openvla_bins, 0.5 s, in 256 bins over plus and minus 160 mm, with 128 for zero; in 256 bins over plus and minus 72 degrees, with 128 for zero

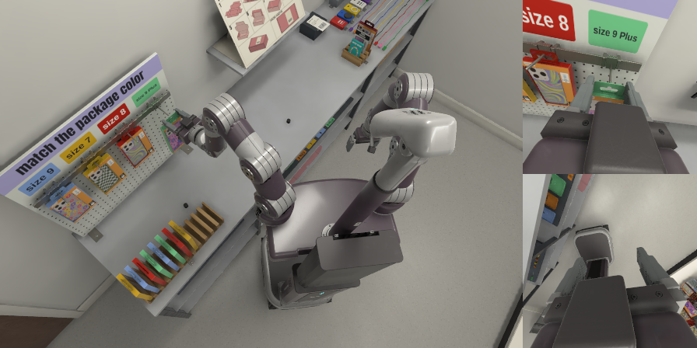R 420 -116 1405, -2 42 91, 99 -9 7, 94. L -329 -207 1222, -77 -50 40, 63 -69 34, 55. Base. Camera 1435, 2 -42 -91

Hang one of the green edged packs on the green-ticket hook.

128 128 128 128 128 128 255 109 115 134 129 128 128 142 128 128 128
